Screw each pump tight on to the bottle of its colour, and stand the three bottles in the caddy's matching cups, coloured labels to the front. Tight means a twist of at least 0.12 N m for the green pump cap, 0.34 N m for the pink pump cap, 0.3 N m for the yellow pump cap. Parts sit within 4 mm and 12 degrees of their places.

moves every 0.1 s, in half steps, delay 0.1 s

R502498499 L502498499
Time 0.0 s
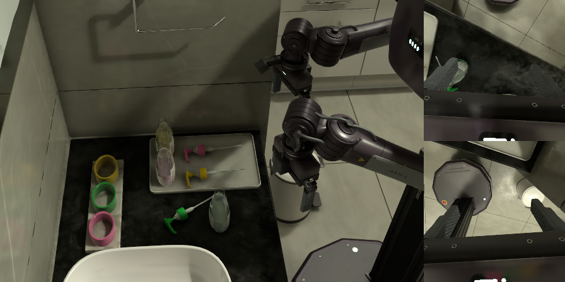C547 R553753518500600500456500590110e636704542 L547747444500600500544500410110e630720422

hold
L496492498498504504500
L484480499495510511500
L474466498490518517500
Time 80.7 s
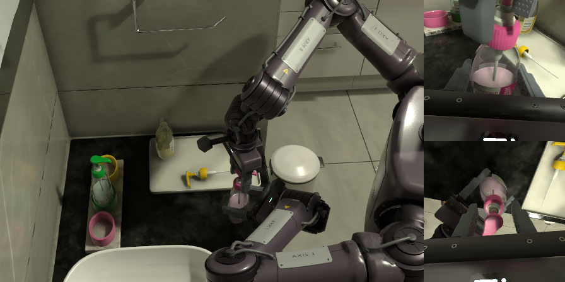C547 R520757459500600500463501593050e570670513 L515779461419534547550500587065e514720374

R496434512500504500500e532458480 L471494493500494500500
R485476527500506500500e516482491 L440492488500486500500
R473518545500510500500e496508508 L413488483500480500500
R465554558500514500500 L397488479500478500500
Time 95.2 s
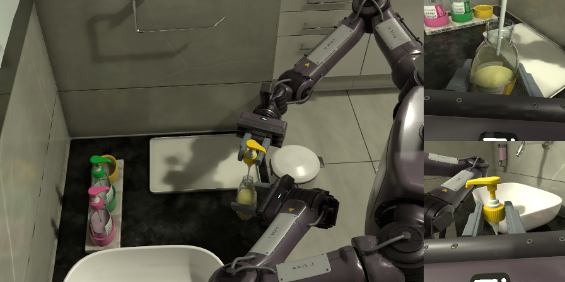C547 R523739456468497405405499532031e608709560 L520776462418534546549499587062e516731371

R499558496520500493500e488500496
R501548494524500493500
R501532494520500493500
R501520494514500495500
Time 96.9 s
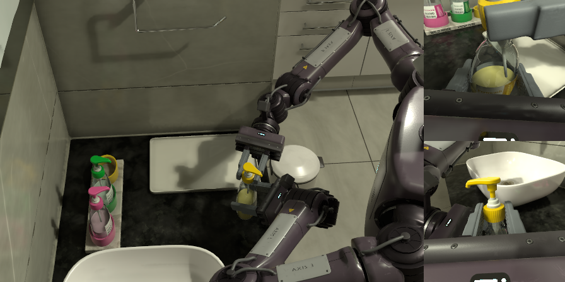C547 R523754456467516407406499533031e606711560 L520776462418534546549500587062e516732371

R503504505491500504500
R502504503486500505500
R502504503485500506500
R501504502485500506500
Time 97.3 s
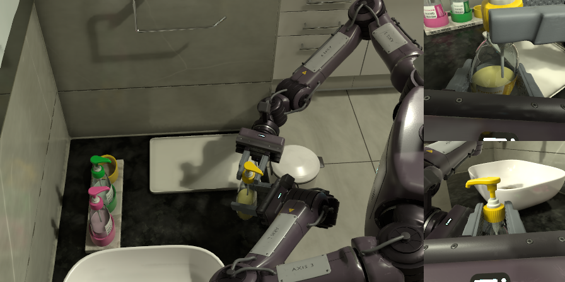C547 R524755457467507406405500533031e606714560 L520776462418534546549500587062e516732371

R502504499482500505500
R500504497486502505500
R500504497492502503500
R500502497497500502500
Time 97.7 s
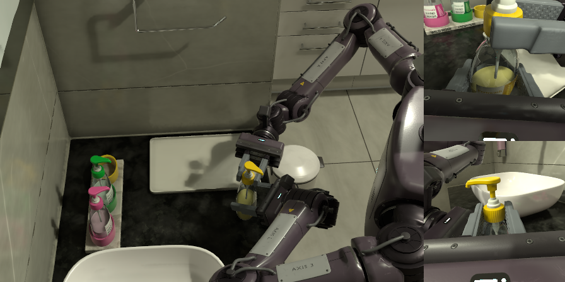C547 R523756457467495406406500533031e605720559 L520776462418534546549499587062e516731371

R502500496
hold
hold
hold
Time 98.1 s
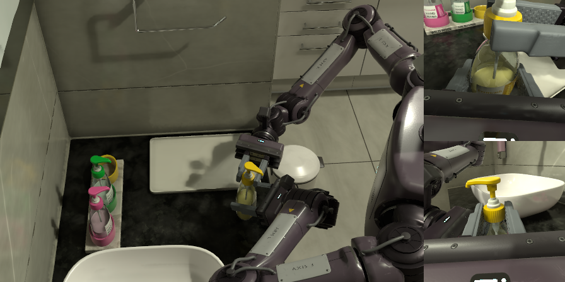C547 R523756456467494406406499533031e604721559 L520776462418534546548499587062e516731371

R500498497500500500514
hold
hold
hold
hold
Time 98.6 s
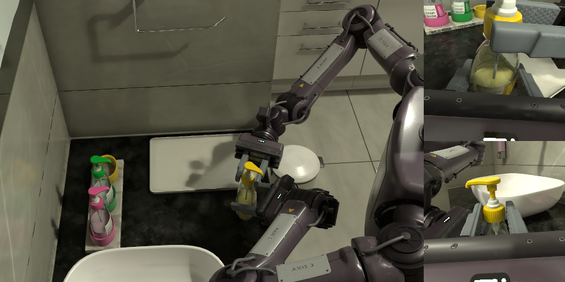C547 R523756456467494406406500533042e604721559 L520776462418534546549499587062e516731371

hold
R503500500
R507500510
R510498522503500500500
R516492533513500508500
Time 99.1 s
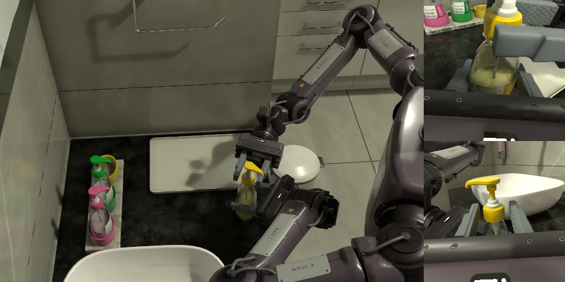C547 R524756457467494406406500533045e605720559 L520776462418534546549499587062e516731371

R517486539527500515500
R512478528550496523500
R506468513569492532500
R505466507577484537500
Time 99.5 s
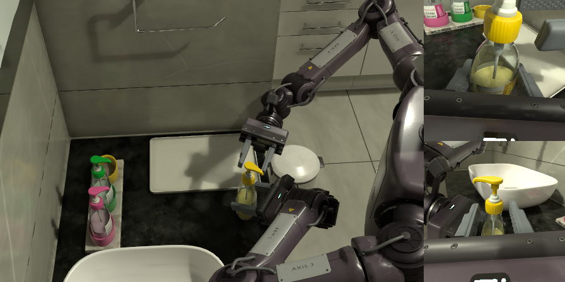C547 R526754465468511406406482530045e615713561 L520776462418534546549499587062e516731371

R505466507580476537500
R506464508577470534500
R506464508576464532500
R505470507570454534500
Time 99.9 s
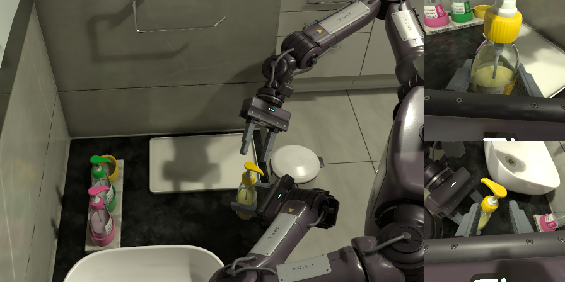C547 R527746467473554420415448494045e615696559 L520776462418534546548499587062e516731371

R503478500562444537500
R501488494552432544500
R499496491543422548500e470434453
R498500490538416547500e474440452
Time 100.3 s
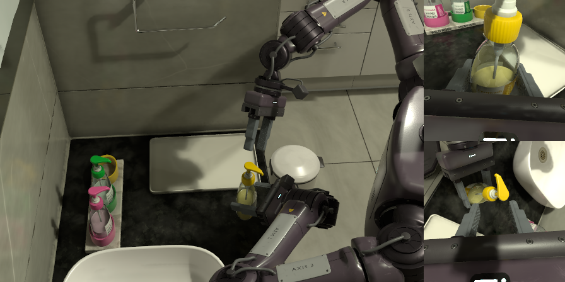C547 R528741468481580443447443437045e607678550 L520776462418534546548499587062e516731371

R499500488536412545500e475446449
R498502487537410543500e475450447
R498502487535408539500e478452444
R499500488534406535500e475464449
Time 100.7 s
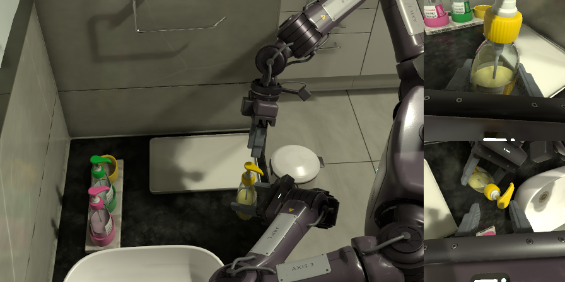C547 R527742466485589456517459410045e602666539 L520776462418534546548499587062e516731371

R498500490532404532500
R498500490531402527500e473472448
R500500490529402524500e475474447
R499500488528402519500e475480449
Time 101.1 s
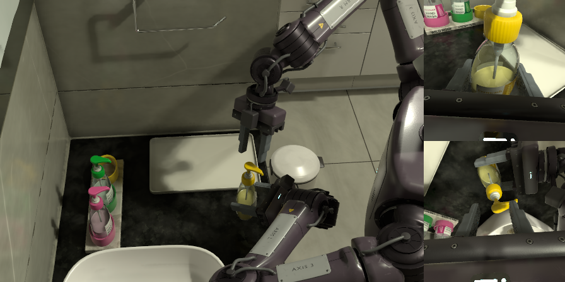C547 R526742464490595470581491442045e597658528 L520776462418534546548499587062e516731371

R499500488527400518500e477478443
R499500488525398512500e478480440
R499498491524398510500e479482439
R499500491523398506500e480488440
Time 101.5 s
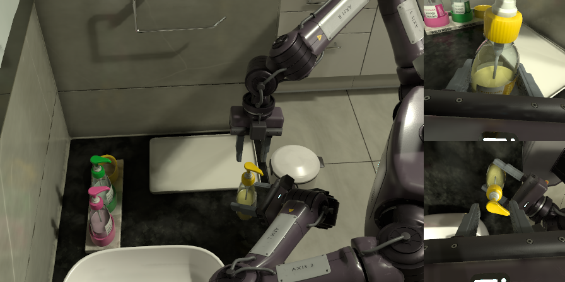C547 R525742461495599485599507514045e593653516 L520776462418534546548499587062e516731371

R499504491521402502500
R500522493514418500500
R501540494510438498500
R502558499506460498500
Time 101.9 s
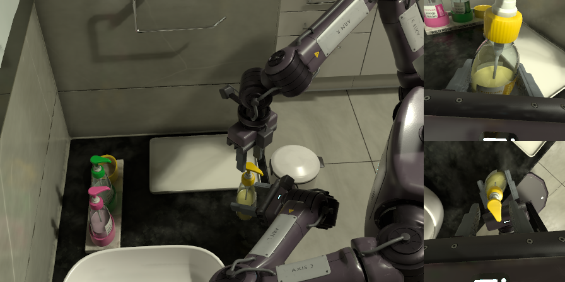C547 R524744459499600498566502575045e590650503 L520776462418534546548499587062e516731371

R503564500500476500500
R503552500498486501500
R503534500500492500500
R503516500
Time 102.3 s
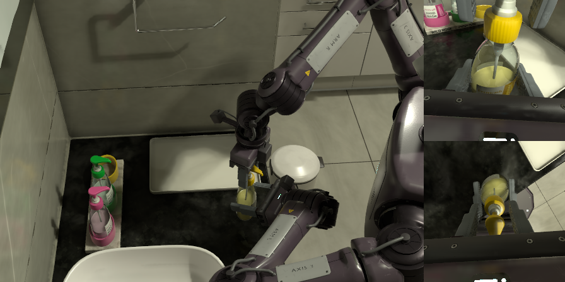C547 R524757459500600500547500588045e584653500 L520776462418534546549499587062e516731371

hold
hold
hold
R503498500
hold
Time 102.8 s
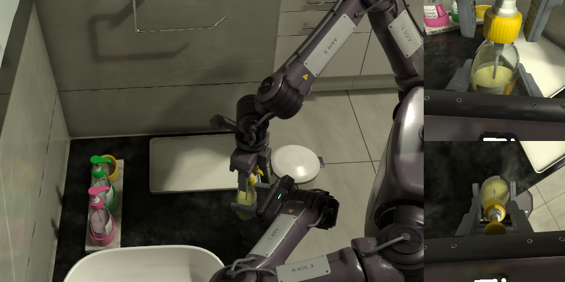C547 R524759459500600500546500589045e583653500 L520776462418534546549499587062e516731371

R504496502
hold
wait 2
R503500500501500502460
R503500500501500502460
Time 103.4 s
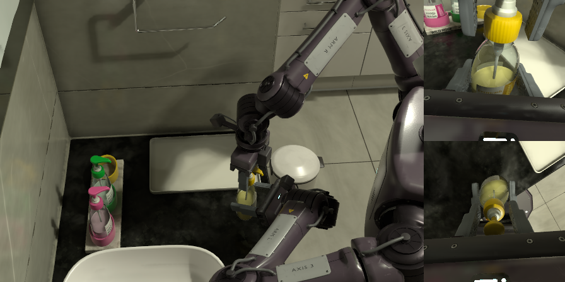C547 R524759459500600500546500589045e584653500 L520776462418534546549499587062e516731371

R503498500498500501460
hold
R502500503500500500468
hold
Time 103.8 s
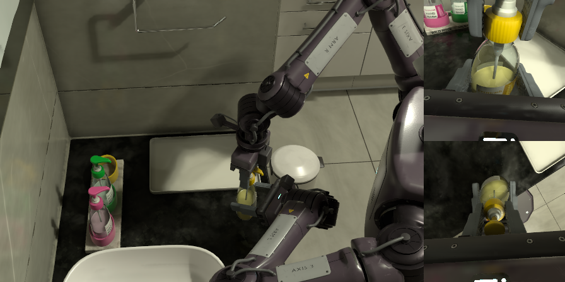C547 R524759459500600500546501589031e584653500 L520776462418534546549500587062e516731371

R503498500500504500500
R502498499500522500500
R502500499500546500500
R502500499500574500500
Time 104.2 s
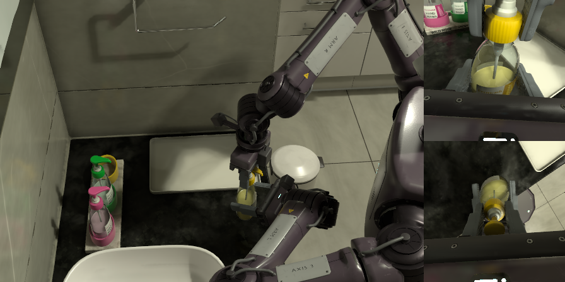C547 R524759459500600500552500586031e583653501 L520776462418534546549499587062e516731371

R500500500500594500500
R501500502500604500500
R503500500500606500500
R503500500500606500500
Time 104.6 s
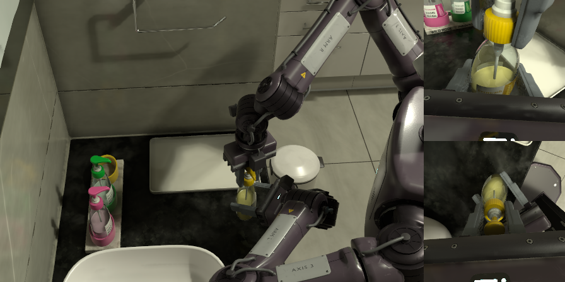C547 R524759459500600500593500536031e580657505 L520776462418534546549499587062e516731371

R503500500500606500500e483520517
R502500499500606500500
R502500499501606502500
R503500500501606502500
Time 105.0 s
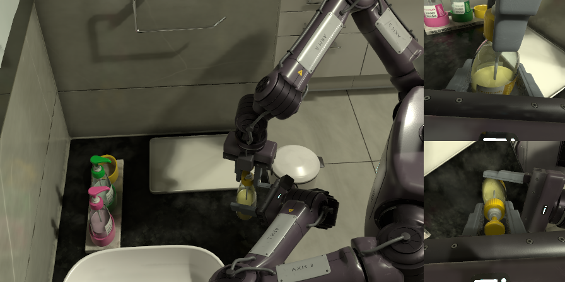C547 R524759459500600500591500458031e576662510 L520776462418534546549499587062e516731371

R503500500500606500500
R503502500500606500500 L503498500498500501500
R502502499500604500500e486520508
R502500499500604500500
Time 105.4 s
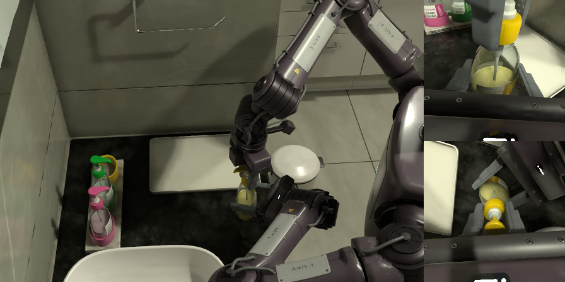C547 R524759459500600500533500405031e573668514 L520776462418534546549499587062e516731371

R502500499500606500500e489518505
R503500500500606500500e494506499
R503500500500606500500e497502495
R502500499502606499500e498500494
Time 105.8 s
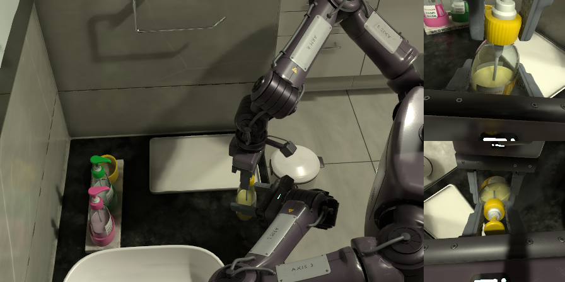C547 R524759459500600499455499411031e571670516 L520776462418534546549499587062e516731371

R502502499502606499500
R502500499500606500500e497500495
R503502500500606500500e498498497
R504500499500606500500e499496496
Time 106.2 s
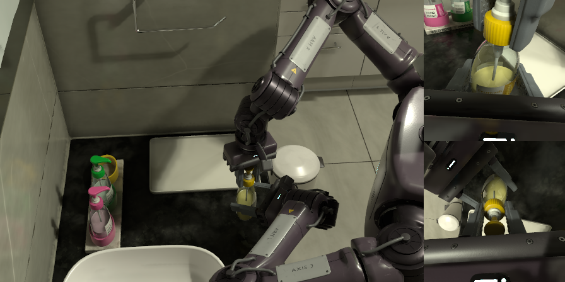C547 R524760459500600500405500470031e571671515 L520776462418534546549499587062e516731371

R503500500500606500500e496504498
R502500499500606500500e496504498
R502502499499606498500e496504498
R502502499500606500500e498500497
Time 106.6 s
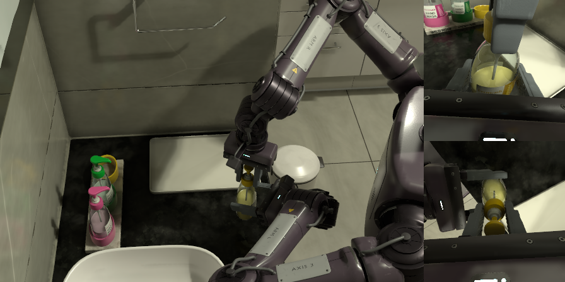C547 R524760459500600500412500548031e571671516 L520776462418534546549499587062e516731371

R502500499500598500500e498502497
R503500500500560500500
R503500500500522500500
hold
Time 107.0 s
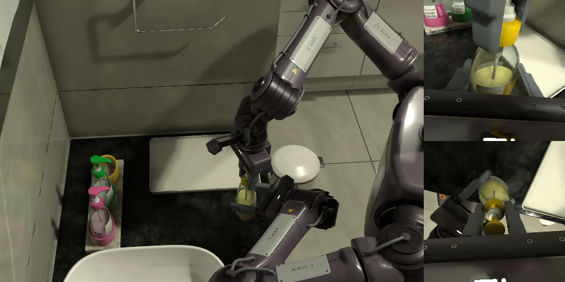C547 R524760459500600500460500591031e571671515 L520776462418534546549499587062e516731371

hold
R502500499500500500510
hold
hold
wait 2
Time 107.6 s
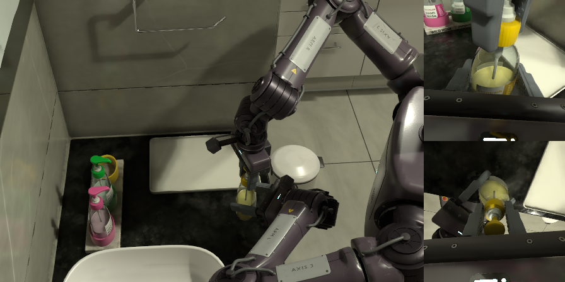C547 R524760459500600500462500592031e571671515 L520776462418534546549499587062e516731371

hold
R503500500500492500500
R503500500500454500500
R503498500500414500500e511480488
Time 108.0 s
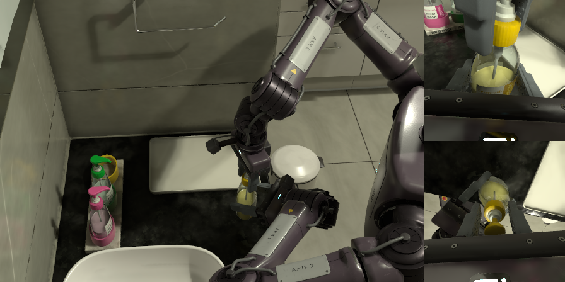C547 R524760459500600500459500591041e571671515 L520776462418534546549500587062e516731371

R503498500500396500500
R504498499500394500500e513476484
R503498500500394500500
R503498500500394500500
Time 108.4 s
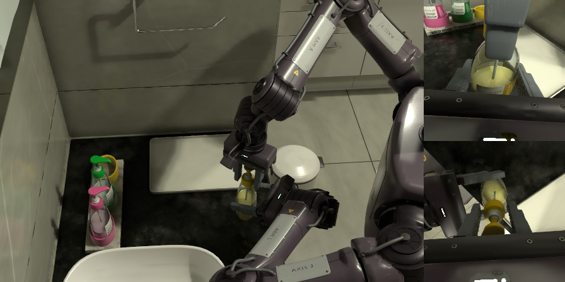C547 R524760459500600500409500542041e573666512 L520776462418534546549500587062e516731371

R503498500498392501500e513476481
R503498500498392501500
R503498500501392502500
R503500500501394502500e514480475
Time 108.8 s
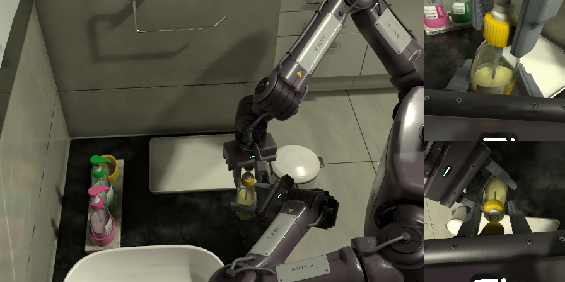C547 R524760459500600500407500463041e577661509 L520776462418534546549500587062e516731371

R500498500500394500500
R502498499500392500500
R503498500500392500500e516480474
R504500502498394501500
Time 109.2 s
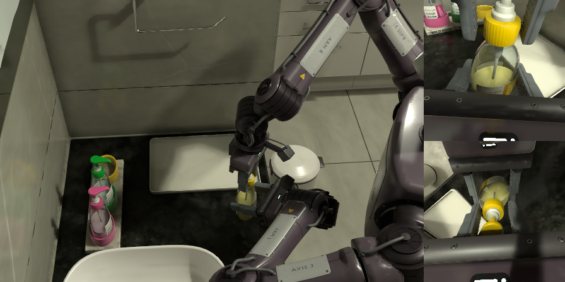C547 R524760459500600500463500407041e580657504 L520776462418534546549500587062e516731371

R503498500498394501500e507490485
R503498500500392500500e502496489
R503500500500392500500e498500494
R500500500500394500500e496504501
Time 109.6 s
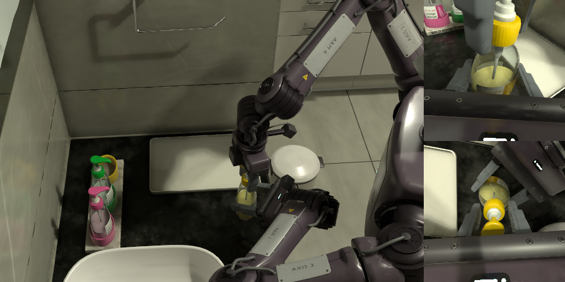C547 R524760459500600500542500409041e583653500 L520776462418534546549500587062e516731371

R500498500500394500500e498502497
R503498500500400500500e499500498
R503498500500436500500
hold
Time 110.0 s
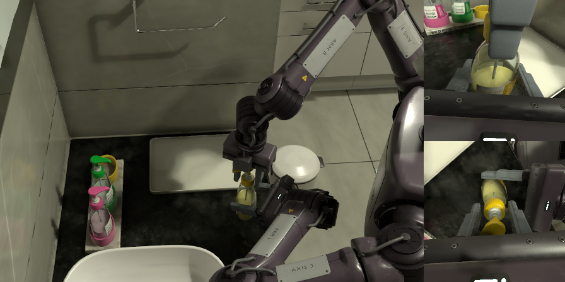C547 R524760459500600500594500466041e583653499 L520776462418534546549500587062e516731371

hold
hold
R503498500498500501460
hold
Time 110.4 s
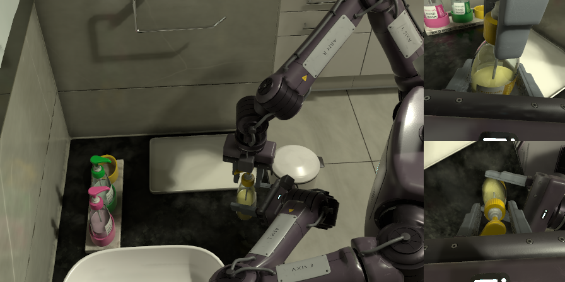C547 R524760459500600500597500475041e583653499 L520776462418534546549500587062e516731371

hold
hold
hold
hold
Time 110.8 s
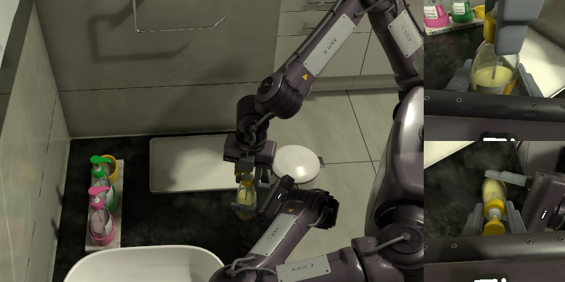C547 R524760459500600499597500476032e583653500 L520776462418534546549500587062e516731371

hold
hold
R503500500501512502500
R503500500501534502500
R503500500500560500500
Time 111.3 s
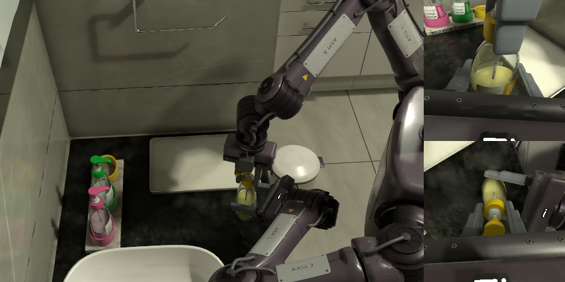C547 R524760459500600500595500469032e583653500 L520776462418534546549499587062e516731371

R503500500500586500500
R503500500500602500500
R503500500500606500500
R503500500500608500500
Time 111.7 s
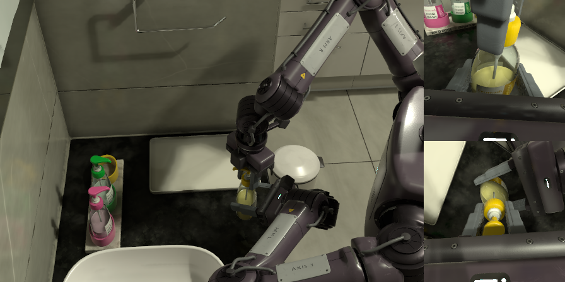C547 R524760459500600500556500417032e580657505 L520776462418534546549499587062e516731372

R502500499500608500500e480522517
R502500499500608500500
R503500500500608500500
R503500500500608500500
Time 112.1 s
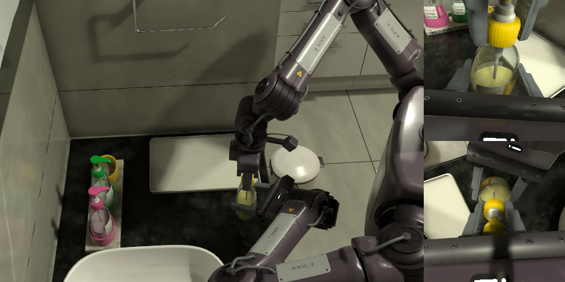C547 R524760459500600500477500403032e576662510 L520776462418534546549499587062e516730372

R503500500500608500500e484524511
R502500499500606500500
R503500498500606500500
R502500499500608500500e484524509
